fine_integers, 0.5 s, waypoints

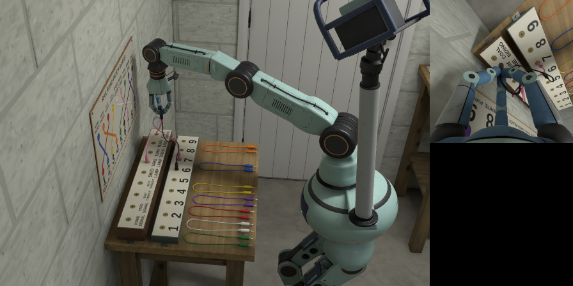R 625 -243 171, -4 -1 -100, -38 92 1, 2, tips 0 -10 147, 6 6 146, -7 4 146. Base. Camera 269 1469 1239, 7 -82 -57, -100 -9 2
62515,-24324,17111,6073,-30457,-25,165,0,-1022,14691,568,555,14585,-714,427,14558,0,0,0

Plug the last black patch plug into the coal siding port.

64489,-24917,12159,8119,-30584,430,0,0,-122,14235,318,-123,14339,-406,-58,14326,21,-14,0
